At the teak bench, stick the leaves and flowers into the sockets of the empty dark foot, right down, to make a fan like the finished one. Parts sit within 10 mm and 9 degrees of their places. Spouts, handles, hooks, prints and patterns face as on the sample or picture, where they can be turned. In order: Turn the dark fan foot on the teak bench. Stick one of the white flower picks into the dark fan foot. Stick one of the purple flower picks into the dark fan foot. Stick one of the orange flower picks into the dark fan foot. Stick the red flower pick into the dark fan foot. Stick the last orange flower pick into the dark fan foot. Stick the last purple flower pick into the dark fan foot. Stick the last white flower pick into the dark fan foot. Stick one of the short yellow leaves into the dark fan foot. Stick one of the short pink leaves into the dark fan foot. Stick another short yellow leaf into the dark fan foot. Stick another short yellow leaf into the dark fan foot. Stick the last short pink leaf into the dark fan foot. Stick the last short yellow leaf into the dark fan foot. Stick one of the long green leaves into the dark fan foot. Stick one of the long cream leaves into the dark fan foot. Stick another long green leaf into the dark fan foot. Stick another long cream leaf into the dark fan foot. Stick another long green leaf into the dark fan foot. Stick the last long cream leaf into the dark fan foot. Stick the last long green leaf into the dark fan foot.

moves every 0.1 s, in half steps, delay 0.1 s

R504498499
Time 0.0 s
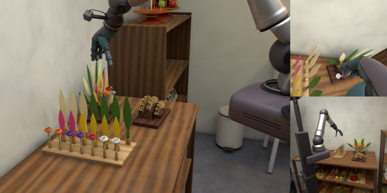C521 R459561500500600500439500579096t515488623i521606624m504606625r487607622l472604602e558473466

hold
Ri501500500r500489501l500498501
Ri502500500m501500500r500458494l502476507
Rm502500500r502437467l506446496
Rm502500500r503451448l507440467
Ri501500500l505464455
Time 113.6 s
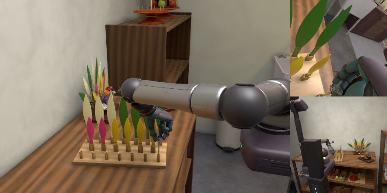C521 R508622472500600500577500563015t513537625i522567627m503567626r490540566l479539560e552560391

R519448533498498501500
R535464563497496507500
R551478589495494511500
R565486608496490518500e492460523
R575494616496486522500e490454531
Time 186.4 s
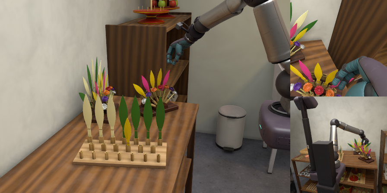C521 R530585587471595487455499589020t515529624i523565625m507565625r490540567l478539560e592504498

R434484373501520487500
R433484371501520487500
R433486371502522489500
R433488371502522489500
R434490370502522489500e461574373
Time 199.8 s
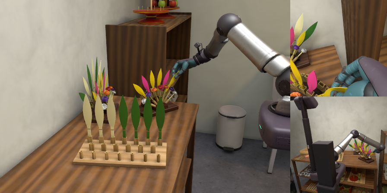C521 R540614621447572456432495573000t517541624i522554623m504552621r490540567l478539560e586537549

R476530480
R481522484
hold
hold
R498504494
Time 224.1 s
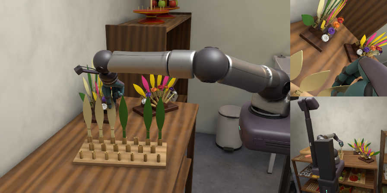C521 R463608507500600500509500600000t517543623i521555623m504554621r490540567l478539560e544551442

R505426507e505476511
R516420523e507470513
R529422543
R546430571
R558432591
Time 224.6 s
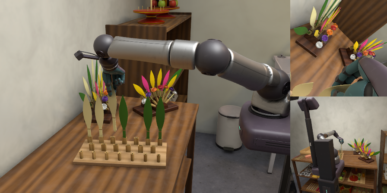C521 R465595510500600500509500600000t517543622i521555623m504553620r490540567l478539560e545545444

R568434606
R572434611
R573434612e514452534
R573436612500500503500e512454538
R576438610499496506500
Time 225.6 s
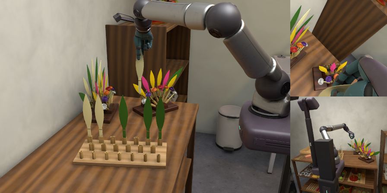C521 R494569553494600498502502600000t517543622i521555623m504553620r490540567l478539560e556520459

R595462612498474521500e575424577
R595464612496474522500e577430587
R593468613495474521500
R594470615495474521500
R593472616498474521500
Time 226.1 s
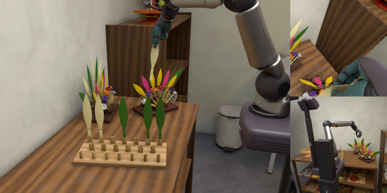C521 R512561576481598492483505598000t517543622i521555623m504553620r490540567l478539560e571505476

R593474616498474521500
R592478619498474521500
R590482620496474522500e503510614
R592486621496474522500
R590490622496474522500
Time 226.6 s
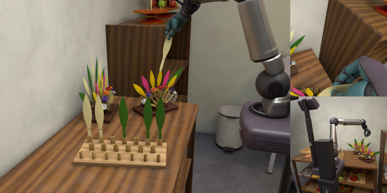C521 R530556600469594484464504593000t517543622i521555623m504553620r490540567l478539560e580500498

R588498626496476522500
R585508626495476521500
R574528621497476520500
R561550609497476520500
R536578585497478520500e527584628
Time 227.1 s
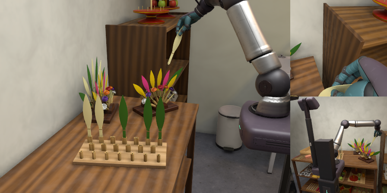C521 R546556625460588475447500585000t517543622i521555623m504553620r490540567l478539560e581510528

R512602558497478520500e519580602
R485612528497482517500e503564569
R471610504498486514500
R467588489499492508500
R474564484499496506500
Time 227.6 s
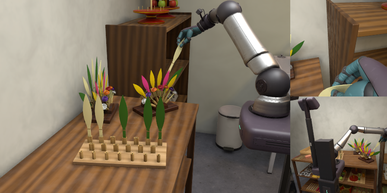C521 R547576637454582466435495576000t517543622i521555623m504553620r490540567l478539560e584525549

R485534489
hold
hold
hold
R502498496
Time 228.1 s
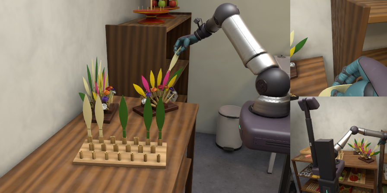C521 R544584636452580465434494575000t517543622i521555623m504553620r490540567l478539560e583527549

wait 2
R497506492504498502500
R492518486508494504500
R484532477509494506500
R480540475508494504500
R478540476505496504500
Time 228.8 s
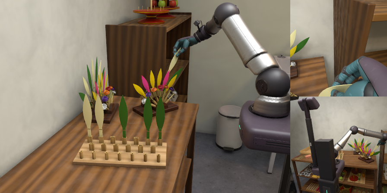C521 R543587634452581466433491573000t517543622i521555623m504553620r490540567l478539560e582526549

R479538481
R483532483
R484530484
R482530486e483508497
R481534484
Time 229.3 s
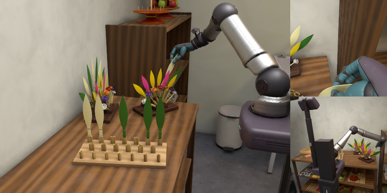C521 R538595631451581467431488572000t517543622i521555623m504553620r490540567l478539560e580526548

R481534484
R481534484
R485524486
hold
hold
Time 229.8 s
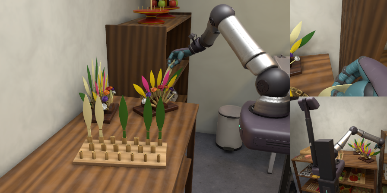C521 R535602628451581467432488572000t517543622i521555623m504553620r490540567l478539560e578528548

hold
R502498496t500512495i500495498m500497499
R506490498t500501500i500499500m500499500
R511476502t500498500i500502500m500502500
R514460500t500496500i500504500m500504500
R509444479502504499500i500504500m500504500
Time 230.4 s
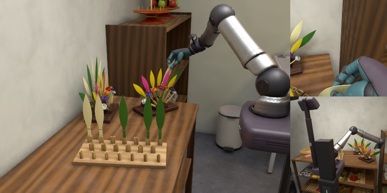C521 R535601628451581467431488572000t517541623i521557623m504554621r490540567l478539560e578528548

R494440450500506497500t500495500m500503501
R471444415501512492500t499494501i501500501m500502502e482426402
R454452391502518486500e479418375
R443458376502522482500t499496501i501501501m501502502e484416354
R439464369502526479500t499496501i501503501m501503502e497420347
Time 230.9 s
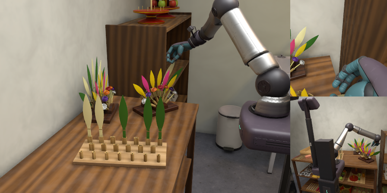C521 R531590615453583471437491577011t516533624i522560624m504559623r490540567l478539560e576512527

R439468369504528478500i501503501m501504502e509430348
R436472369504528478500t499497500i501503500m501503501
R436476369504528478500i501502500m501502501
R434478370504528478500
R434482370504528478500m500501500e529478386
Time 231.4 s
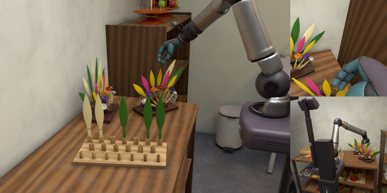C521 R519584591461590481451497587020t515529624i523564625m506564625r490540567l478539560e578502503

R431484370504528478500e518490394
R431488370505528479500e503502397
R431492370505528479500e478516390
R431496370504530478500e457534378
R433500368504530478500e443550371
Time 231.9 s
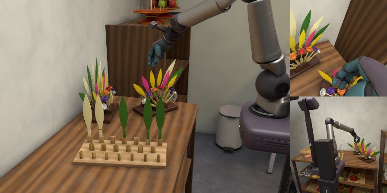C521 R505582565473596490469502595021t515529624i524564625m506564625r490540567l478539560e581500480

R433504368504530478500
R433508368505530479500
R434512370505530479500
R434514373502530479500
R434518373502528479500
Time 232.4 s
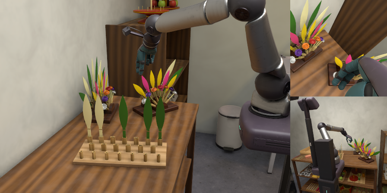C521 R491583538486599497490502600021t515529624i524564625m506565625r490540567l478539560e569512455

R435518374502526482500
R441522383501520484500
R450524396500514490500
R464526422500508493500
R476526449
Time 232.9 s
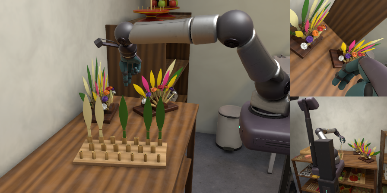C521 R478587513499600500508500600021t515529624i524564625m506565625r490540567l478539560e558527444

R489518474
hold
hold
hold
hold
R502522503
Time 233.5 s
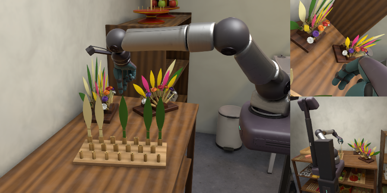C521 R475591506500600500509500600021t515529624i524564625m506565625r490540567l478539560e556531442

R503546505
R505572504498500501500e487530485
R504580502
R504574502
R503558500
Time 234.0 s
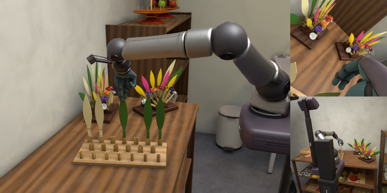C521 R475601506500600500509500600021t515529624i524564625m506565625r490540567l478539560e555535440

R504534502
hold
hold
hold
hold
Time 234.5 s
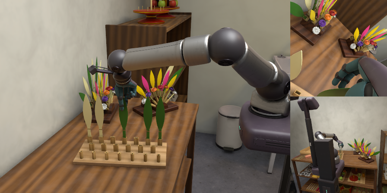C521 R475609506500600500509500600021t515529624i524564625m506565625r490540567l478539560e553538439

Rt501511499i498492498m498491496
R501498502t501512499
Rt501513498i498492498m499492497
Rt501510498i499493498m500493498
Rt501509498i499493498m500493498
Rt502513497i499492498m501493498
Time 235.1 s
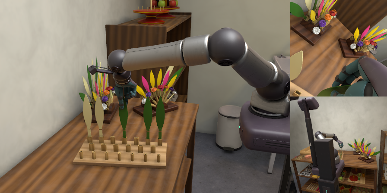C521 R475609506500600500509500600000t516541623i521555623m504554621r490540567l478539560e553538439

Rt502516495i499492497m501492497
Rt502519493i499490496m501491496
R503500500t502524489m500491495
Rt502524488m500491494
Ri500490495
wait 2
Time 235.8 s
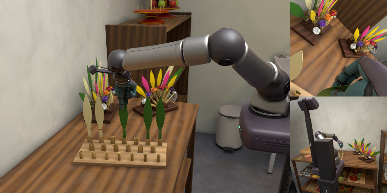C521 R475609506500600500509500600000t517543623i522555623m504554622r490540567l478539560e553538439

hold
hold
hold
R501500502
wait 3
R504486502
R504466502
R502436503
R503412505
R509388516
